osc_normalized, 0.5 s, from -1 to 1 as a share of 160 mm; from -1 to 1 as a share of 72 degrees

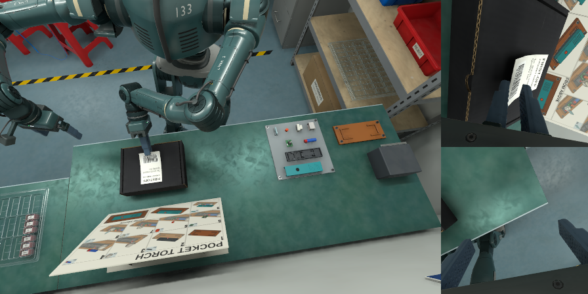R 380 -363 175, 1 0 -100, 1 -100 0, 109. L 382 -87 99, 68 18 -71, 68 19 71, 15. Base. Camera 608 215 819, -35 -5 -94, -12 99 -1

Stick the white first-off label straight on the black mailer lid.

[0.000, 0.000, 0.000, 0.000, 0.000, 0.000, -0.99, 0.008, 0.001, -0.004, 0.000, 0.000, 0.000, 1.00, 0.000, 0.000, 0.000]
